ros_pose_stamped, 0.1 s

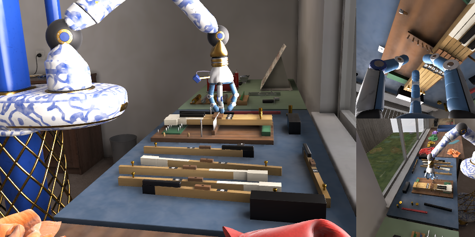R 534 200 869, 4 -3 -100, 1 100 -3, 34, tips 0 -25 146, 22 13 147, -22 13 146. Base. Camera 684 -1070 1137, -23 94 -23, 97 23 -5
pose: {position: {x: 0.5343, y: 0.2003, z: 0.8694}, orientation: {x: 0.006, y: 1.000, z: -0.013, w: 0.022}}
gripper: {position: 0.0342}
thumb: {thumb_x: 0.0000, thumb_y: -0.0248, thumb_z: 0.1464}
index: {index_x: 0.0222, index_y: 0.0125, index_z: 0.1469}
middle: {middle_x: -0.0216, middle_y: 0.0126, middle_z: 0.1461}
base: {forward: 0.0000, left: 0.0000, turn_left: 0.000}

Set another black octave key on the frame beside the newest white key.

pose: {position: {x: 0.5143, y: 0.1427, z: 0.8693}, orientation: {x: 0.006, y: 1.000, z: -0.012, w: 0.014}}
gripper: {position: 0.0341}
thumb: {thumb_x: 0.0000, thumb_y: -0.0246, thumb_z: 0.1464}
index: {index_x: 0.0228, index_y: 0.0129, index_z: 0.1466}
middle: {middle_x: -0.0213, middle_y: 0.0126, middle_z: 0.1461}
